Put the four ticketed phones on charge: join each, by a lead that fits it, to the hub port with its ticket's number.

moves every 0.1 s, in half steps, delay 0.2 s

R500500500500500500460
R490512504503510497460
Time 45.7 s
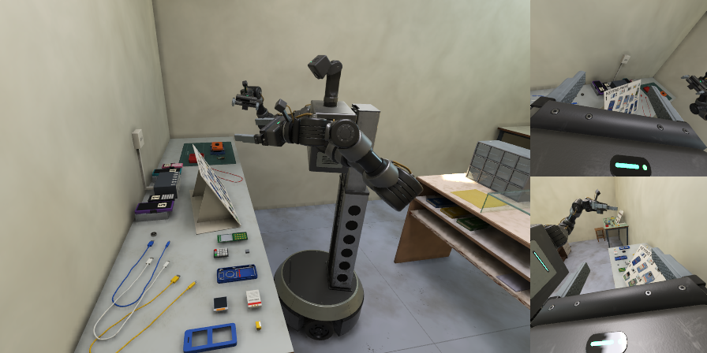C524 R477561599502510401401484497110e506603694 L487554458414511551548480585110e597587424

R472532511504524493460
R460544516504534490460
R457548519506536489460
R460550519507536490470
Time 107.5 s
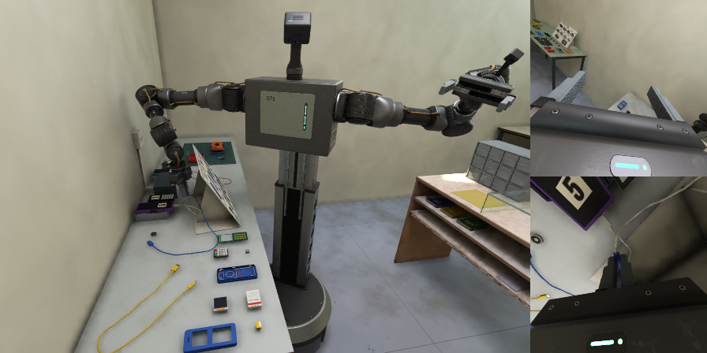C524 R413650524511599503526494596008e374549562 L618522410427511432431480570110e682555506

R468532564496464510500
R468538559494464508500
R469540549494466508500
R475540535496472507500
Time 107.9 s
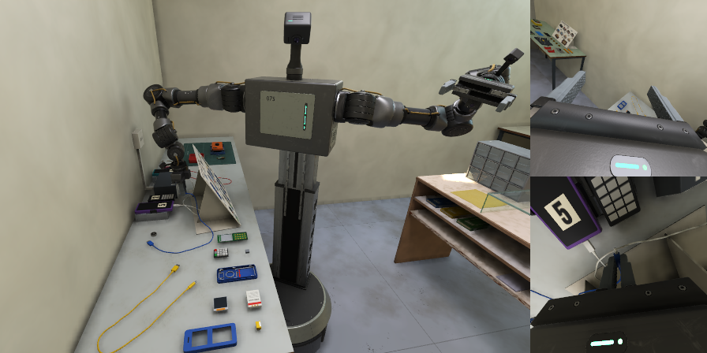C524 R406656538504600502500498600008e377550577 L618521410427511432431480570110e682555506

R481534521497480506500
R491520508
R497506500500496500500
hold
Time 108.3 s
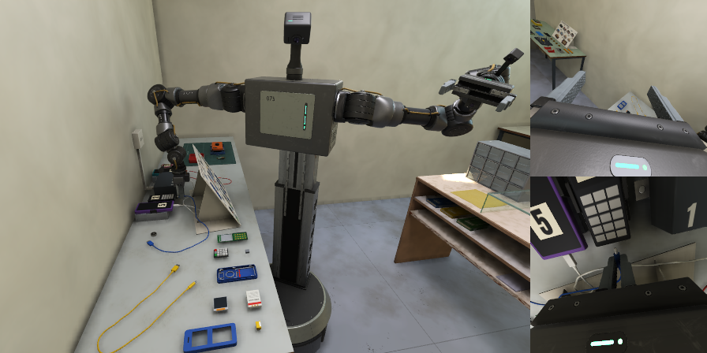C524 R401664545500600500482500598008e379551584 L618521410428511432431480570110e682555506

hold
hold
R499500499
R497500497
R494498497
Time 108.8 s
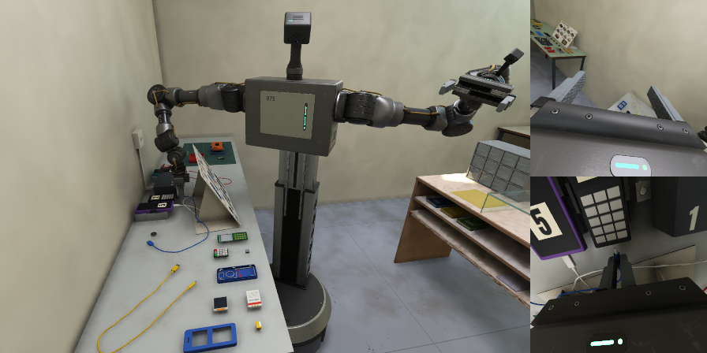C524 R401664545500600500481500598008e379551584 L618521410428511432431480570110e682555506

R490498498
R490500498
R490500498
R489500497
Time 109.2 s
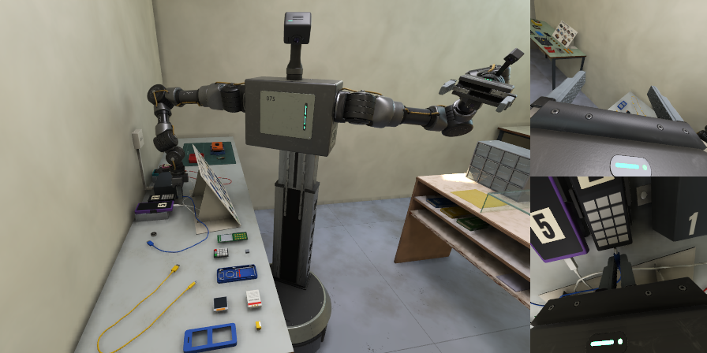C524 R400664544500600500482500598008e379551584 L618522410428511432431480570110e682555506

R487500496
R485500495
R479500495
R476500495
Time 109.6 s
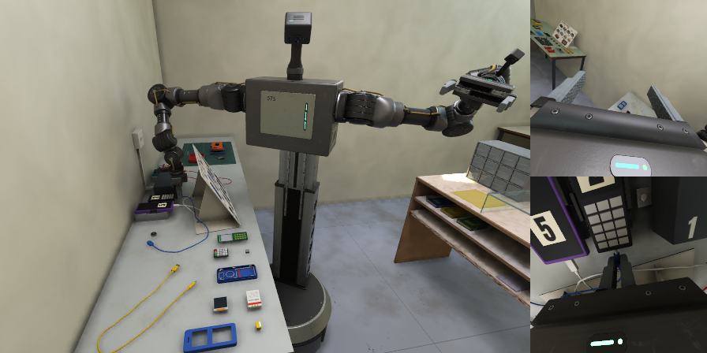C524 R399664544501600501481500598008e379550584 L619522410427510432431480570110e682555506

R475500494
R473500492
R497502500500500500500
hold
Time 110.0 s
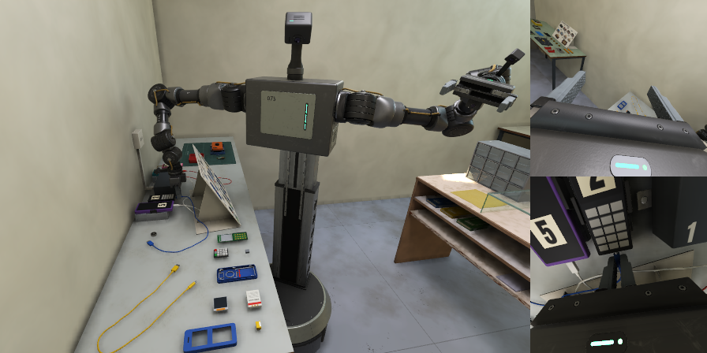C524 R398664544503600501481500598009e379550584 L619522410427510432431480570110e682555506

hold
hold
hold
hold
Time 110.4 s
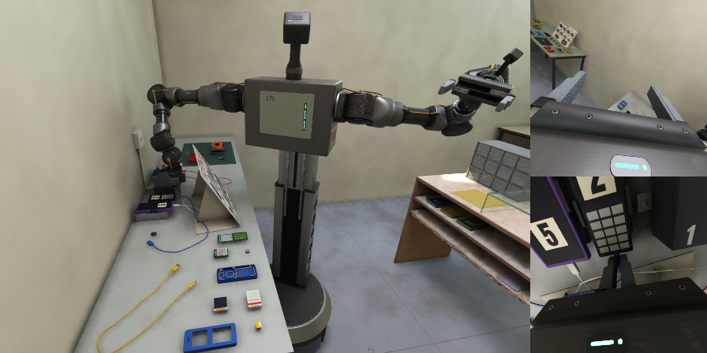C524 R397664544502600501481500598008e379550584 L618521410428511432431480570110e682555506

R500502500
R499502499500500497510
R499502499501500499509
R499502499500500500500
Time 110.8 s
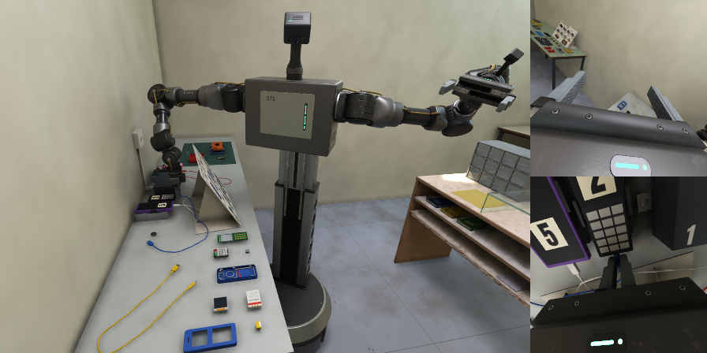C524 R397664544502600501481500598008e379550584 L618522410428511432431480570110e682555506

hold
hold
hold
hold
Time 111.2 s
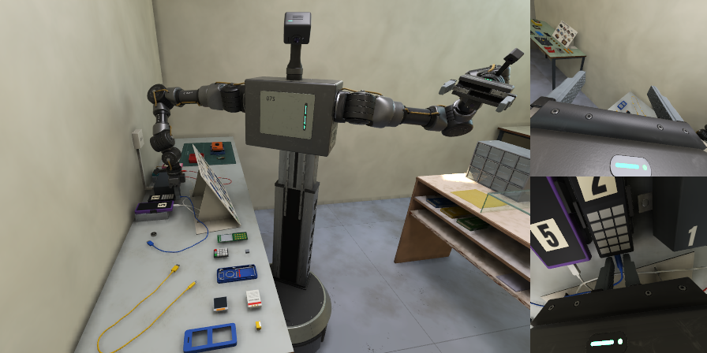C524 R397664544503600501481500598017e379550584 L618521410428511432431480570110e682555506

hold
hold
hold
R506472492500506500500
R515446478500514497523
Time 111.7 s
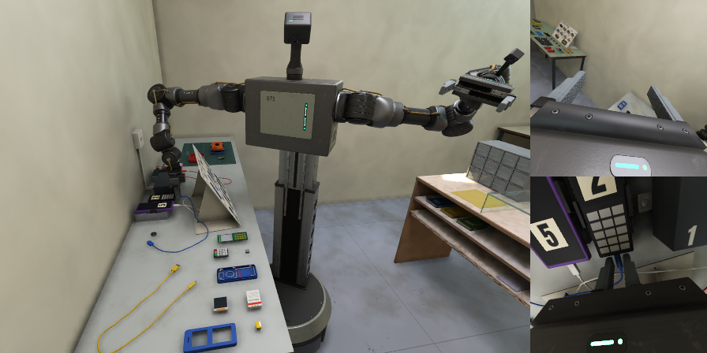C524 R397664544503600501481500598017e379550584 L618522410428511432431480570110e682555506

R526444450500524494500
R535454424500532494500
R534468406500534494500
R527480399499534493500
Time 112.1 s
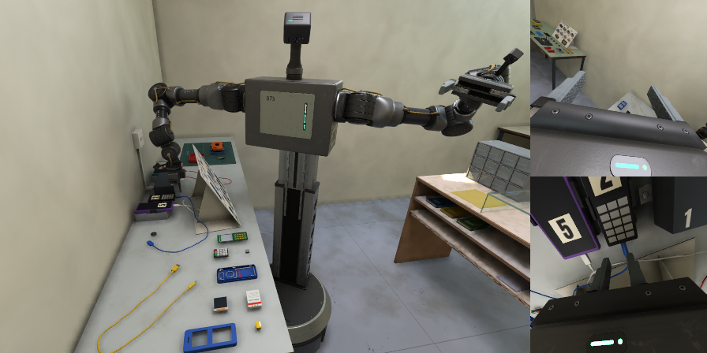C524 R400656539505600500491500600036e379549584 L618521410427510432431480570110e682555506

R520490397497532494500
R516496396499532496500
R509500397499530496500
R503502397497528497500
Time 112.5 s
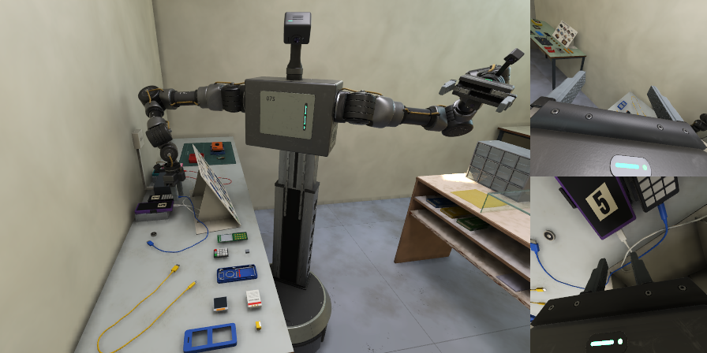C524 R406651517508600497516501599040e374551565 L618522410428511432431480570110e682555506

R495506397499528499500e502502412
R485510395499528499500e507502410
R475512399500530500500
R465516406501532501500
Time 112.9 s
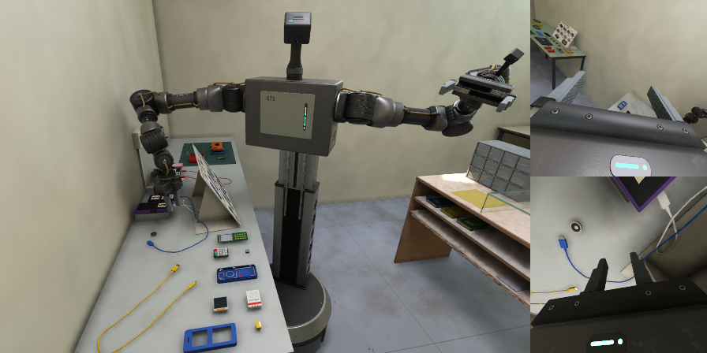C524 R407651495510599495537501593040e374552545 L618522410428511432431480570110e682555506

R456518414503532503500
R450522423504534504500
R454530444506532506500
R463534461504528504500
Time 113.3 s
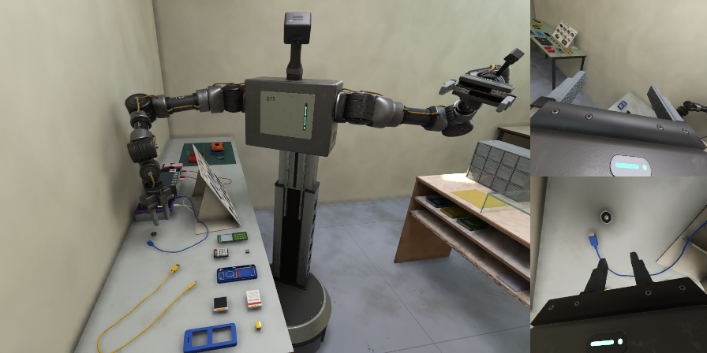C524 R400655474508600494557500582040e377554528 L618522410428511432431480570110e682555506

R476524481503518503500
hold
hold
hold
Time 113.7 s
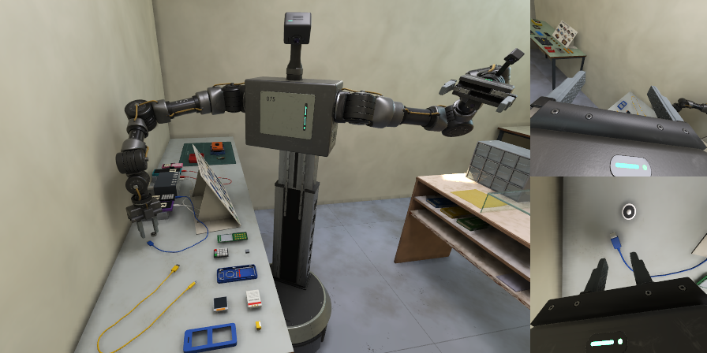C524 R392661465504600497572499569040e380559518 L618522410428511432431480570110e682555506

R500500500
hold
R499512501500496500488
R497530506499490501500e504510490
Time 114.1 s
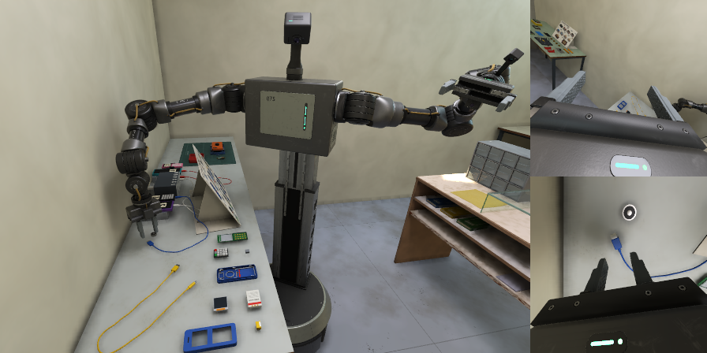C524 R392661465504600496573500569040e380559518 L618521410428511432431480570110e682555506

R494542508499486501500
R494544506500486500500
R496540504500490500500
R499532501500494500500
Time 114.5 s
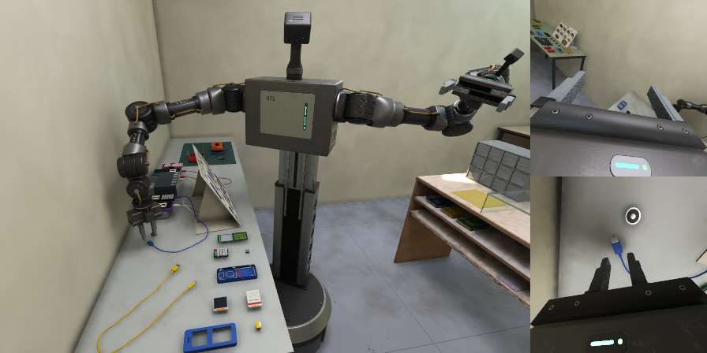C524 R392666466504600496568500573028e381560517 L618521410428511432431480570110e682555506

R499524501
R500514500
R501506501
R500502500
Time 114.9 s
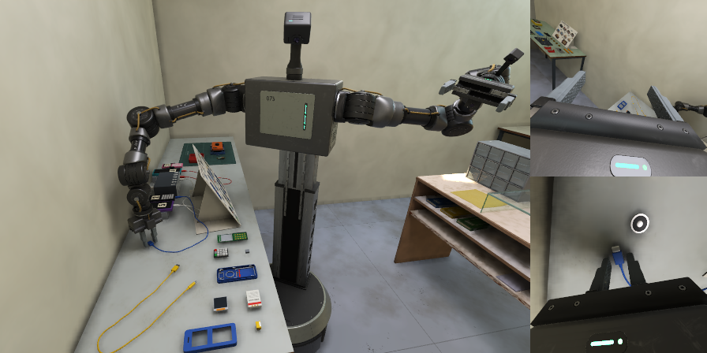C524 R391673467504600497564500577028e382565516 L618522410428511432431480570110e682555506

hold
R500502500500500500472
hold
hold
hold
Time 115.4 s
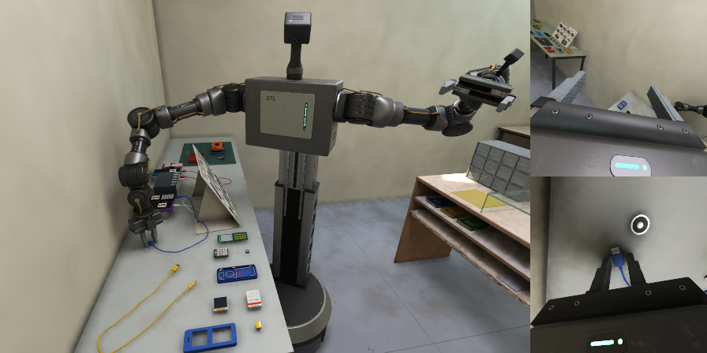C524 R391674467504600497564500577028e383565516 L618522410427511432431480570110e682555506

hold
hold
R504470507499496499500
R510438519497490500500
R516420540496484499500
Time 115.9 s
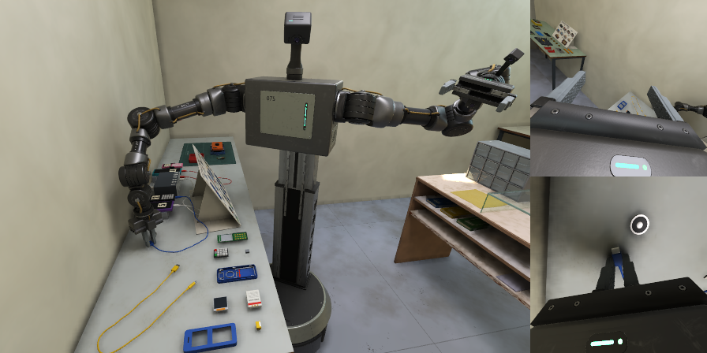C524 R391674467504600497564500577015e383565516 L618522410428511432431480570110e682555506

R523416558496480496500
R527422574494478494500
R527434583496478493500e479458590
R527448591497478491500
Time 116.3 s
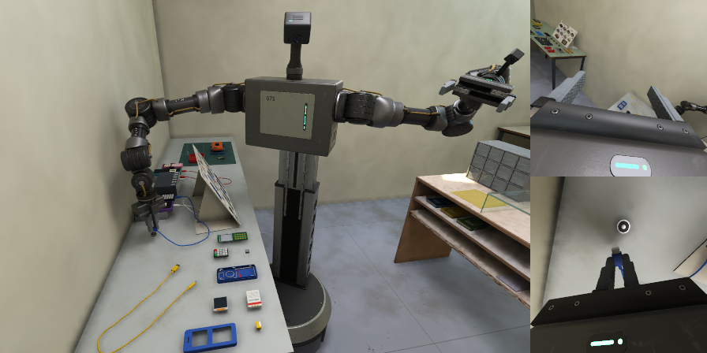C524 R395659474505600494556502583015e377556528 L618522410427511432431480570110e682555506

R525456598499476493500
R522466604500476494500
R519476606500476494500
R516486609499476496500
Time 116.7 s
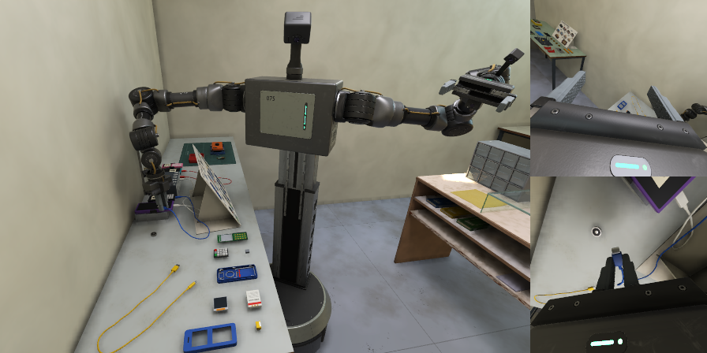C524 R400647493511599492541502591015e373549549 L618522410427511432431480570110e682555506

R512494611500478497500
R506502610501480499500
R502510612503478500500
R499518609501478501500
